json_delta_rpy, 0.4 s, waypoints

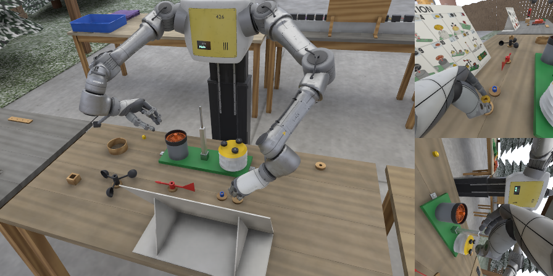R 603 -88 241, -4 77 -63, -100 -2 3, 34, tips 14 26 134, 26 76 136, 7 76 135, -11 43 71. L 676 252 51, -32 -32 -89, -72 69 1, 9, tips 16 -34 134, 17 -70 136, 7 -48 71, -11 -45 63. Base. Camera 1404 446 847, -75 -30 -59, -33 94 -7

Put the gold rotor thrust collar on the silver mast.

{"right": {"position": {"x": 0.0, "y": 0.4, "z": 0.1}, "grip": 0.33, "thumb": {"thumb_x": -0.2, "thumb_y": -0.2, "thumb_z": 0.0}, "index": {"index_x": -0.6, "index_y": 0.5, "index_z": 0.0}, "ring": {"ring_x": 0.0, "ring_y": 0.0, "ring_z": 0.1}}, "left": {"position": {"x": -25.6, "y": -27.6, "z": 63.3}, "rotation": {"roll": -0.3, "pitch": 0.2, "yaw": -5.8}, "grip": 0.00, "thumb": {"thumb_x": 1.1, "thumb_y": -5.3, "thumb_z": -1.1}, "index": {"index_x": 0.7, "index_y": 6.2, "index_z": -1.3}, "middle": {"middle_x": 0.0, "middle_y": 0.4, "middle_z": 1.2}, "ring": {"ring_x": 0.0, "ring_y": 0.1, "ring_z": 1.0}}}
